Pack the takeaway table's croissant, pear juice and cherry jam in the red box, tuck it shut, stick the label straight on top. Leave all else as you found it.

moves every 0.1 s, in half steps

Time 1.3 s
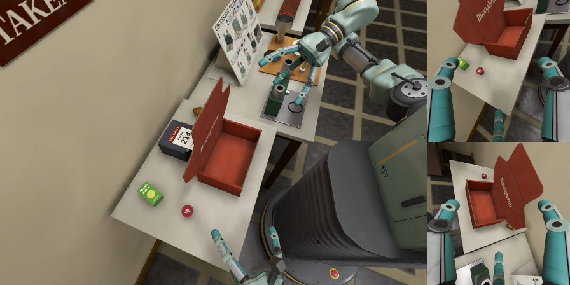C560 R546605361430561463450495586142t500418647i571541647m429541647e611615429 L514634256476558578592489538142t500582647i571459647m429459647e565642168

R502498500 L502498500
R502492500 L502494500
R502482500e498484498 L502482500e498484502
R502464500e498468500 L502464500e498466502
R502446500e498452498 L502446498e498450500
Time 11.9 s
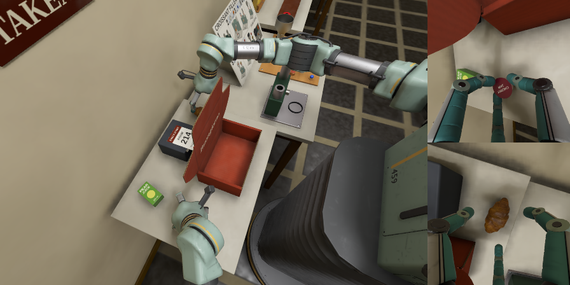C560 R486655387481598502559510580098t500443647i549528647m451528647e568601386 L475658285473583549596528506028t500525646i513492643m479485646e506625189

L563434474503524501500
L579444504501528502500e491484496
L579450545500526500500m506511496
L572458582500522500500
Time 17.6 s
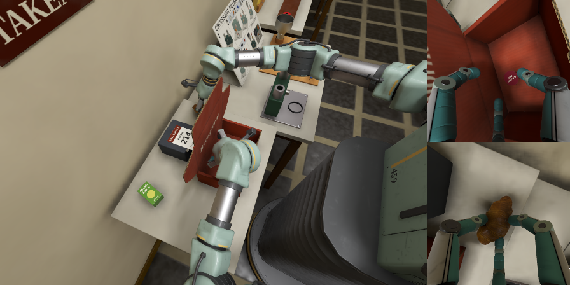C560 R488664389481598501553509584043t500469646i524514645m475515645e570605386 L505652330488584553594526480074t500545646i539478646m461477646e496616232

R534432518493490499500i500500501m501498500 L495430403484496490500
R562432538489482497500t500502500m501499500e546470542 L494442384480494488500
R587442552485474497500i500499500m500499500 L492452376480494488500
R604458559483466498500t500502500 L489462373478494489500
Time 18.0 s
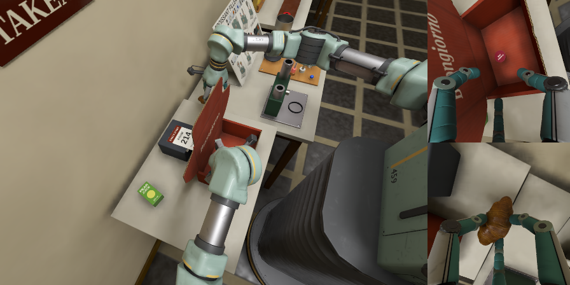C560 R497653394483598494545513589047t500468647i526515646m473516646e578600394 L504642312492590544596518481074t500545646i539478646m461477646e492607220

R613468554481464498500i500499500 L481468375478492489500
R618474525485460501500 L466476376481490489500
R619476491488460504500t500502499i500500499 L450482382485488492500e511476400
R606474448496460505500i500500499m501498500 L428494395491484496500e518484408
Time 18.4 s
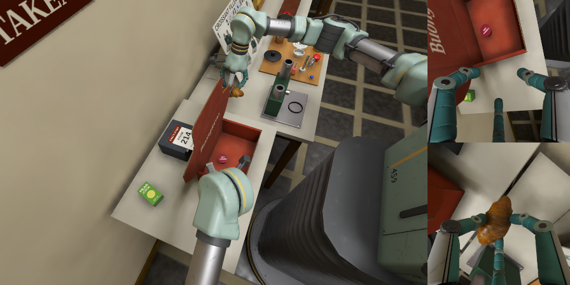C560 R517648400485597481523522595048t500467647i527516646m473517646e596597403 L499637290495594533598511484074t500545646i539478646m461477646e492599203

R593474418500464504500 L409504414497480499500e521496419
R572474395505466504500i500499501 L389516442504478503500
R555478384505470506500t500502500 L379524466506476504500
R533480375507472505500i499499500e496512497 L376526494507472505500
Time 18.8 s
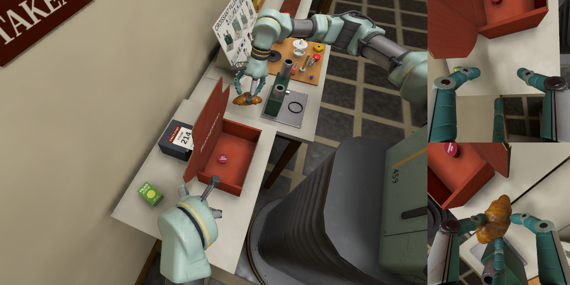C560 R531644384485597480501521598050t500467647i528516647m472517647e609597407 L481640278491594532599510497074t500545646i539478646m461477646e495599191

R515482371507472505500 L377524518505468506500
R493484369506472504500 L383520544501466506500
R476486371506474504500 L391516563496464506500
R463488375505476502500 L399516579494464505500
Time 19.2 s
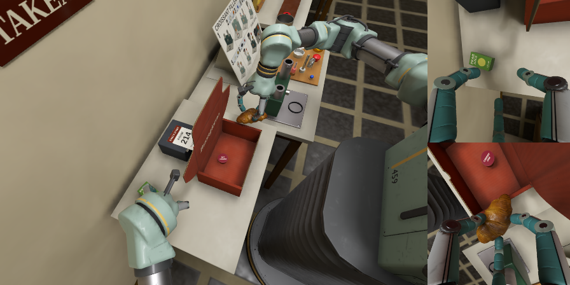C560 R531642361486597482485516598050t500467647i528516647m472517647e600599405 L459644284483593531598513517074t500545646i539478646m461477646e493601200

R451490379505478502500 L407520586494464505500
R444494383505478502500 L419528580494468505500
R438500384504480503500e385506433 L435536567494474505500
R434508385504480503500e389512424 L462538544496482505500
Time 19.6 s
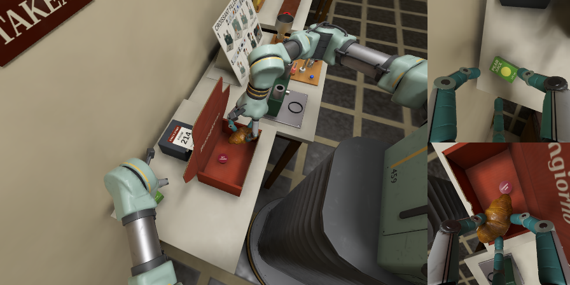C560 R522641341488598484471512595050t500467647i528516647m472517647e581598396 L443649297476594523593515535074t500545646i539478646m461477646e490600221

R437520391504480503500e398516420 L481532525
R447536406505482502500e420522428 L496520509
R460550426503486501500
R476550454
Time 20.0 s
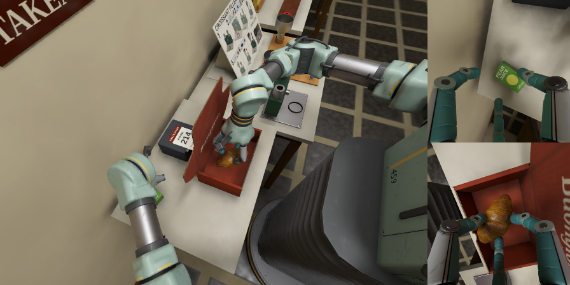C560 R511647323489598485461510592050t500467647i528516647m472517647e565602383 L440654300474594521591517538074t500545646i539478646m461477646e491602226

R489540479
R499522494501500502500
R503508501501500502500
hold
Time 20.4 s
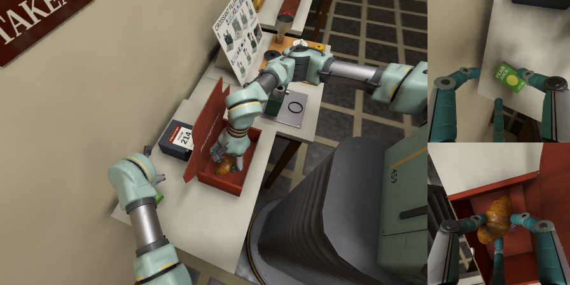C560 R510653321489598485460509591050t500467647i528516647m472517647e564605380 L440654300473594521591517538074t500545646i539478646m461477646e491602226

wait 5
L503496501
hold
hold
L504496500
hold
hold
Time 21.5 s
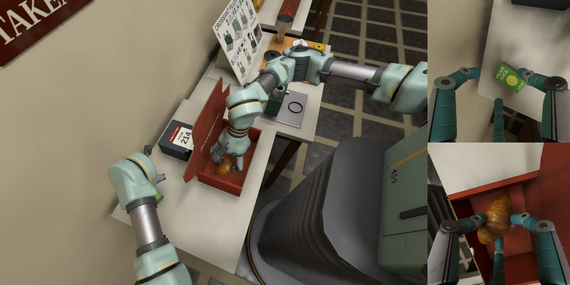C560 R510653321489598485460509591050t500467647i528516647m472517647e564605380 L441654301473594521591517538074t500545646i539478646m461477646e491602226

hold
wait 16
R502504499 L503506501500498500500
R501514497 L503520501
R502532495 L503540501
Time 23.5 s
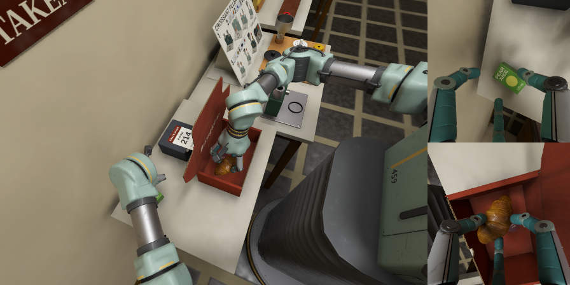C560 R510654321489598485460509591050t500467647i527516647m472517647e564606380 L441655301473594521591517539074t500545646i539478646m461477646e491603227

R502544495 L502554499500498500500
R503552496 L502558499
R502550499 L502552499
R502544499 L502536499e505514511
